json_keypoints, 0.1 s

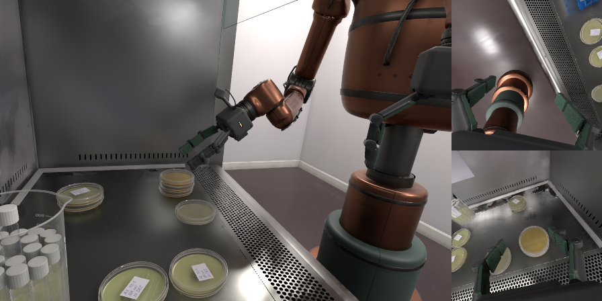R 326 -529 884, 52 -56 -64, -74 -68 -1, 106. L 428 -60 973, 0 0 -100, 0 -100 0, 138. Camera 876 -214 1084, -90 -35 -27, -39 92 10
{"right": {"points": [264.0, -461.5, 960.9, 372.9, -486.1, 884.1, 280.1, -571.3, 883.1]}, "left": {"points": [427.7, -60.0, 1093.3, 427.6, -139.0, 973.3, 427.5, 19.0, 973.3]}}

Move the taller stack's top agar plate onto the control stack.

{"right": {"points": [258.2, -471.4, 960.1, 367.0, -496.5, 883.2, 273.9, -581.4, 882.6]}}
